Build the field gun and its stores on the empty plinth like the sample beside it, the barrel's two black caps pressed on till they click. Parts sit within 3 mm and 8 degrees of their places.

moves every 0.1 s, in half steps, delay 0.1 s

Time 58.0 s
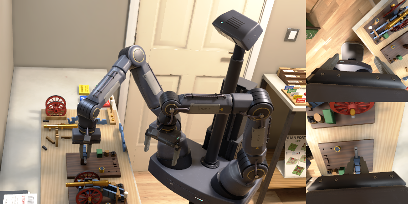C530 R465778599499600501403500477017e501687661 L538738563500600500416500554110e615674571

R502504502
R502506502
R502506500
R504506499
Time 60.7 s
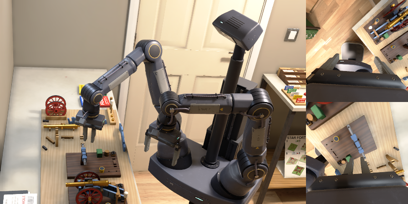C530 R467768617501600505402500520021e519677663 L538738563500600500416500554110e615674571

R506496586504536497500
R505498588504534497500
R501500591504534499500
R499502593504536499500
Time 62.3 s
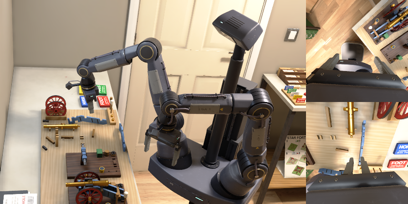C530 R460775683517598505470501596021e518679667 L538738563500600500416500554110e615674571

R498520512502512500500
R501508504500504500500
hold
R502498500500500500500
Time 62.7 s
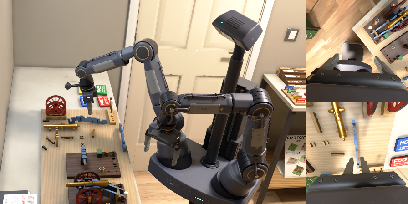C530 R459779687518598503481500598021e515681670 L538738563500600500416500554110e615674571

hold
hold
R502516502
R502536502
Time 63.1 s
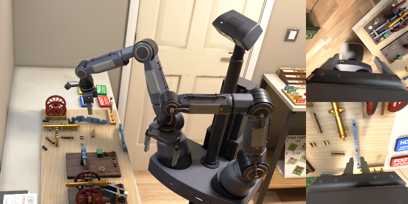C530 R459779687518598503481500598021e515681670 L538738563500600500416500554110e615674571

R502546502
R502542500
R502530500
R502522502
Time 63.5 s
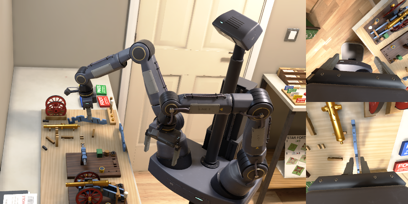C530 R459788687518598503481500598021e511684672 L537738563500600500416500554110e615674571

R502512502
hold
hold
R502496500500500502479
hold
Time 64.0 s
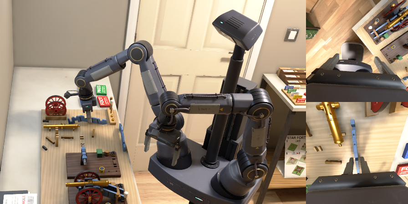C530 R459791687518598503481500598021e509685673 L538738563500600500416500554110e615674571

hold
hold
hold
hold
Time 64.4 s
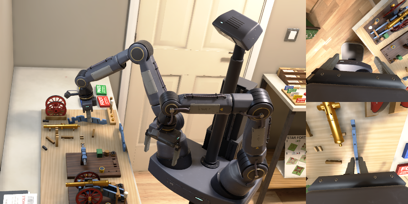C530 R459791687517598504481500598008e510685673 L538738563500600500416500554110e615674571

hold
hold
R502482498
R498462488498500502500
R490450463499500506500
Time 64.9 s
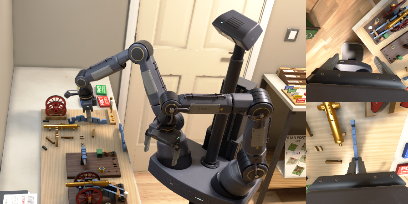C530 R459790687518598504481500598007e510684673 L537738563500600500416500554110e615674571

R481450436499498508500
R478454418497498509500
R481462410497498509500
R486470405497500509500
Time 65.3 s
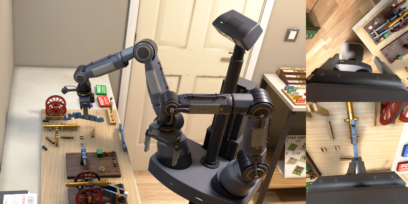C530 R455779674512599503480500598007e515680668 L538738562500600500416500554110e615674571

R492474402497500509500
R502478400497500507500
R510480399497498507500
R518484402499498508500
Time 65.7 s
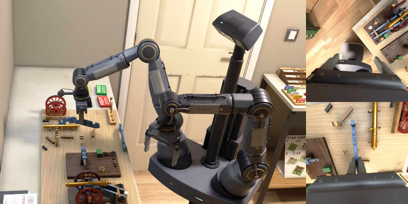C530 R453774653507600501480500598007e517678665 L538738563500600500416500554110e615674571

R526486402499500508500
R537488405497500507500
R544492410497498507500
R552498412497498507500
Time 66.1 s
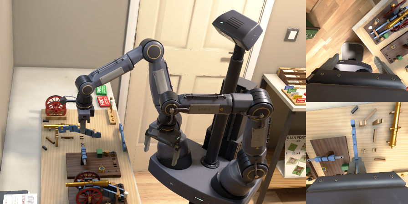C530 R458771632501600501479500598007e520677663 L538738563500600500416500554110e615674571

R559500415497500509500
R561504427497500509500
R562508435497498509500
R556514446497498509500
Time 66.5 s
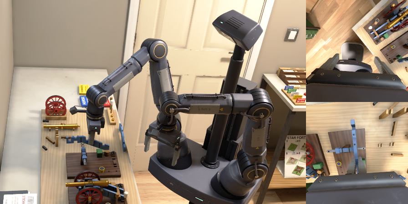C530 R470772614495600499478500598007e523675662 L538738563500600500416500554110e615674572

R546518458497500507500
R528524475
R514522489
R506514499
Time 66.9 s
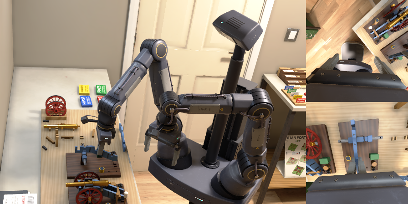C530 R479776605490600498478500598007e522676661 L538738563500600500416500554110e615674572

hold
R502498500500498502500
R502498500
hold
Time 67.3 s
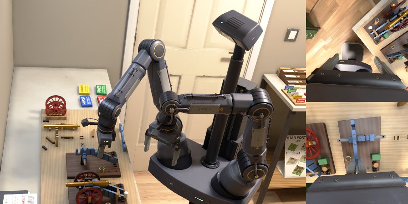C530 R480778605490600498477500597007e521676661 L538738563500600500416500554110e615674572

hold
R500500502
R500502502500502500500
R500502500
R502502500
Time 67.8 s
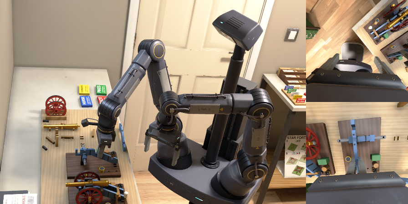C530 R480779605490599498478500597007e520676661 L538738563500600500416500554110e615674572

R502504502
R502506502
R502506500e491504506
R502510500e487506504
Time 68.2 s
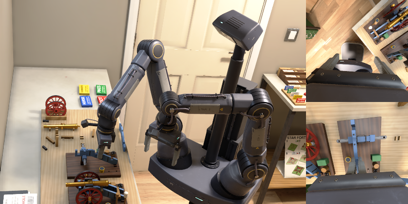C530 R479780605490599498478500598007e519677661 L538738563500600500416500554110e615674572

R502510502500500500500e488504502
R502506502
R502506502
hold
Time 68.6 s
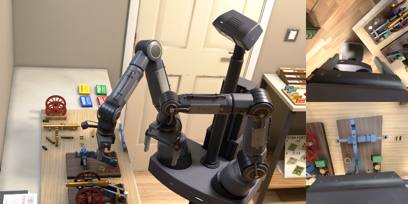C530 R480782605490599498478500597007e517677661 L538738562500600500416500554110e615674571

hold
hold
R502500500498500500510
R502500500498500500507
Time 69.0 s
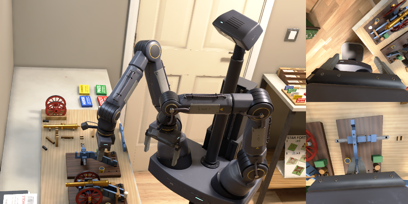C530 R480782605490599498478500597007e517678661 L538738563500600500416500554110e615674571

hold
hold
hold
R502498502
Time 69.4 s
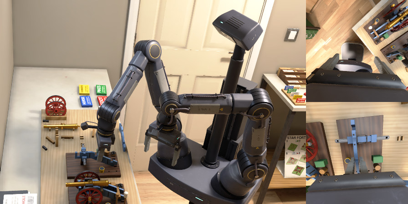C530 R479782605490599497478501597014e517678661 L538738562500600500416500554110e615674571

R504480501
R504452501
R502440502
R502446500
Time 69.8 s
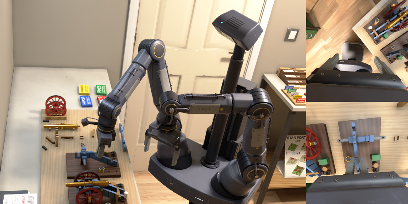C530 R480776605490599497478501597014e521676662 L538738563500600500416500554110e615674572

R505460503502508500500
R508472509502520498500
R513482516501530494508
R518490523501534494500
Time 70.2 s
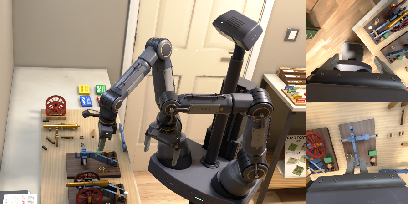C530 R480769606491600499487500599014e527674662 L538738562500600500416500554110e615674571

R523494531501536494500
R526496536499538494500
R529498542499538494500
R530500546499538492500
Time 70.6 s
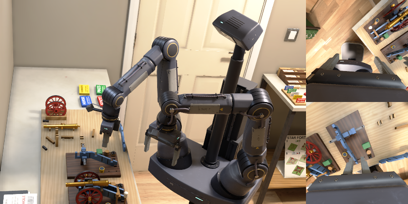C530 R485768613496600500515500599022e534672662 L538738563500600500416500554110e615674571

R531502550499536492500
R531502554497536494500e561494486
R532504558497538494500e562494484
R530506560497538494500e554498483
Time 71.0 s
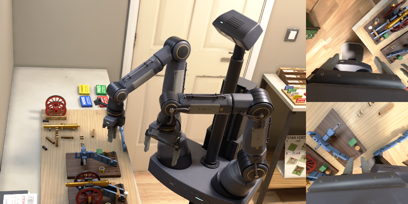C530 R491768624501600499542501591022e546671661 L538738562500600500416500554110e615674571

R528508560497538494500
R526508561497536494500
R525510563497538494500
R522510559497536494500
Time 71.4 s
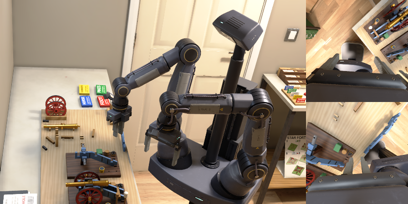C530 R496770637504600496565500576022e557670658 L538738562500600500416500554110e615674571

R520512558495536495500
R517512556495538497500
R514512550495538497500
R512512547495536497500
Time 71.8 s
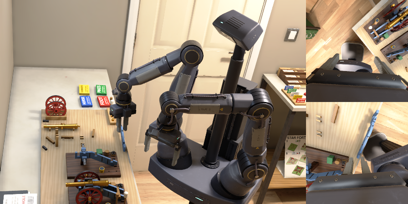C530 R500773649506599490584500554022e561670654 L538738563500600500416500554110e615674571

R509514541495536497500
R508514535495536497500
R505516528494534499500
R503518520496528499500
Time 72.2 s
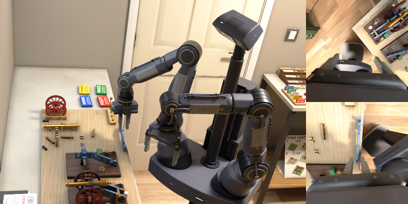C530 R501776657505599484596500529022e559670652 L538738563500600500416500554110e615674571

R504514513498518498500
R503506506
hold
R502498500500500502500
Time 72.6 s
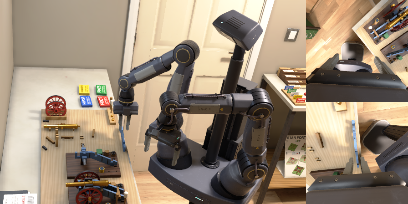C530 R502779659504598482598499519022e556670652 L538738563500600500416500554110e615674571

hold
hold
R502518500
R500538502
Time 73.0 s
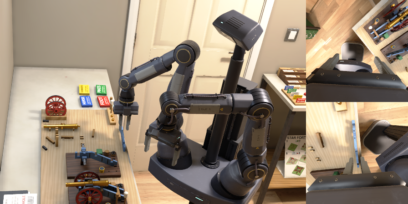C530 R501779659503598482598500519022e556670652 L538738563500600500416500554110e615674571

R500544502
R500542500
R504534499
R502522502
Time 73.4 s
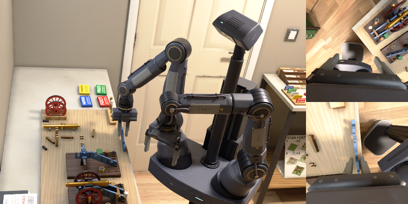C530 R501789659503598482598500519022e547670655 L538738563500600500416500554110e615674571

hold
R502502500
hold
R504498499500500500478
hold
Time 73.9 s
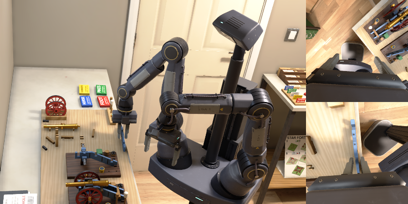C530 R501791659503598482598500519022e544670656 L538738563500600500416500554110e615674571

hold
hold
hold
hold
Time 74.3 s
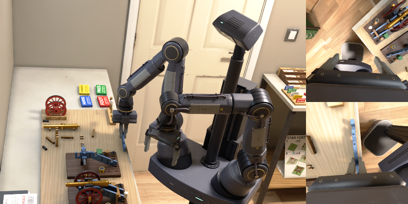C530 R502791659503598482598500519008e544670656 L538738563500600500416500554110e615674571

hold
hold
R500488498502492500500
R497478496504484501500
R495476493504476501500
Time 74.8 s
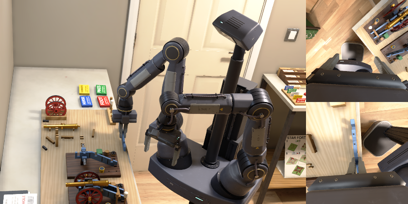C530 R501789659504599483597500523007e545670656 L538738563500600500416500554110e615674571

R490480488504468501500
R485482480505464503500
R482482475507464503500
R481482471507464503500
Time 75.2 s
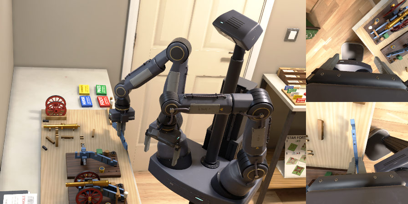C530 R498785656506599488589500545007e548670656 L538738563500600500416500554110e615674571

R478482467505464503500
R476482463503464506500
R473482462503464506500
R475482458505464503500
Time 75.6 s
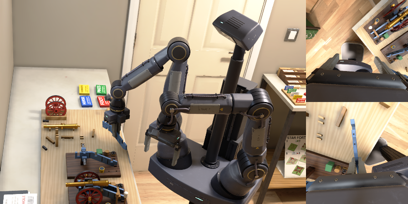C530 R493782648505600494574500568007e548670658 L538738563500600500416500554110e615674571

R474484456505464505500
R474484452503464506500
R478484451503464506500
R478486451503464506500
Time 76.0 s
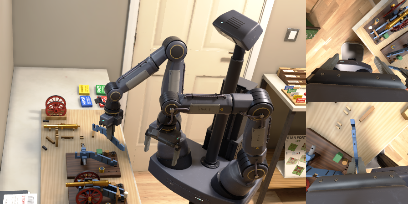C530 R487778638503600498553500585007e543671661 L538738563500600500416500554110e615674571

R480488451501464506500
R482488450501464506500
R482488452501464508500
R485492456501464508500
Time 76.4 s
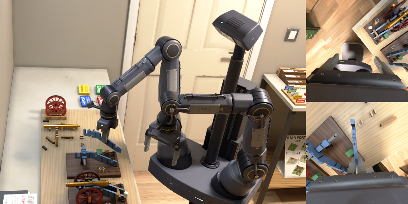C530 R482776627499600500528500596007e537672662 L538738563500600500416500554110e615674571

R487494458501464508500
R489496461501462506500
R490498467499464506500
R493500471499464506500
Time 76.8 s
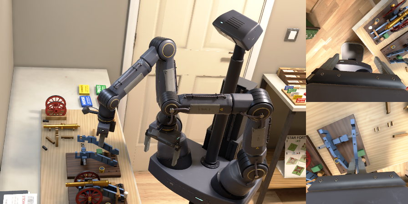C530 R479775618494600500500500600007e531673663 L538738562500600500416500554110e615674571

R496504478499466506500
R498510486499476506500
R501516492498488502500
R501510496500494500500
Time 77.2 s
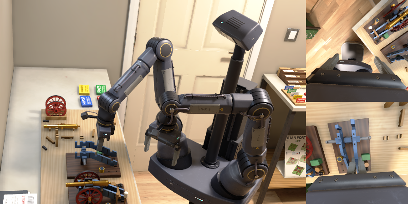C530 R478777614490599498479500598007e528674662 L538738563500600500416500554110e615674572

R502502500500498500500
hold
R504498501
hold
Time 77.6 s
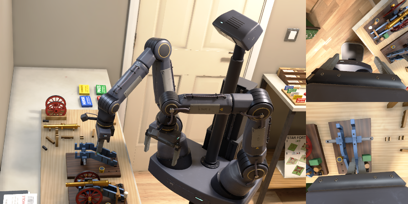C530 R478778613490599497478500597007e527674662 L538738563500600500416500554110e615674572

R502500502
R502502502
R502504502
hold
R502504500500500502500
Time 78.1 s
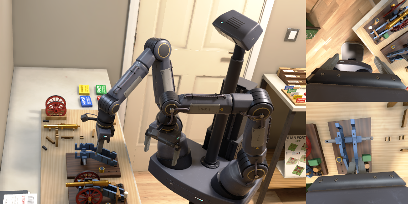C530 R478779614490599498478500598007e526674662 L538738563500600500416500554110e615674572

R504506499
R504506501
R502508502
R502508502
